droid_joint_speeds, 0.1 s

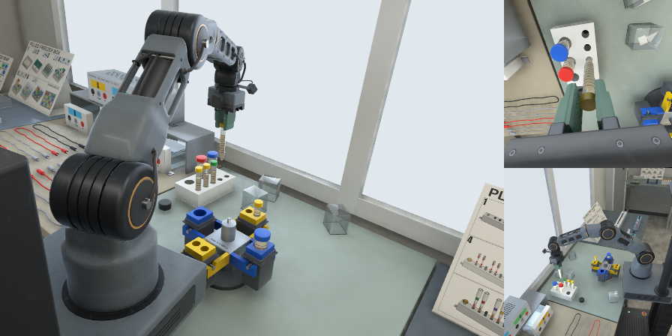R joints -12 45 64 0 70 21, 626 119 235, 1 1 -100, -17 -99 -1, 19. Torso joints 589. Base. Camera -281 -369 591, 83 35 -43, 43 -90 9

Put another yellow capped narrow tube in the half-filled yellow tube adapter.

[0.20, -0.66, 0.85, 0.00, -0.21, -1.22, 0.89, 0.000, 0.000, 0.000, 0.00]
